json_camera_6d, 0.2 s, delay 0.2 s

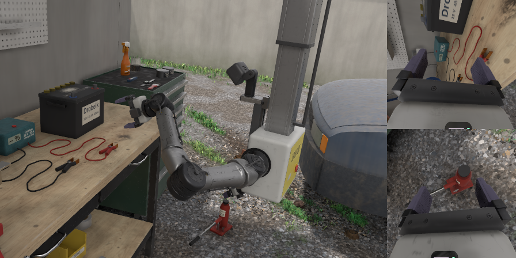R 247 426 2450, -50 42 75, 79 -13 60, 94. L -272 -63 1467, -89 14 43, 28 92 26, 94. Base. Camera 1514, 10 -94 -33
{"right": {"position": [0.247, 0.426, 2.450], "rotation": [-0.350, -0.898, 0.267, 0.790, -0.129, 0.599], "gripper": 0.094}, "left": {"position": [-0.272, -0.063, 1.467], "rotation": [0.363, -0.356, 0.861, 0.279, 0.923, 0.264], "gripper": 0.094}, "base": [0.000, 0.000, 0.000]}

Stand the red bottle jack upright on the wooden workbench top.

{"right": {"position": [0.274, 0.489, 2.481], "rotation": [-0.313, -0.904, 0.292, 0.827, -0.108, 0.553], "gripper": 0.094}, "left": {"position": [-0.271, -0.063, 1.467], "rotation": [0.363, -0.356, 0.861, 0.279, 0.923, 0.264], "gripper": 0.094}, "base": [0.000, 0.000, 0.000]}
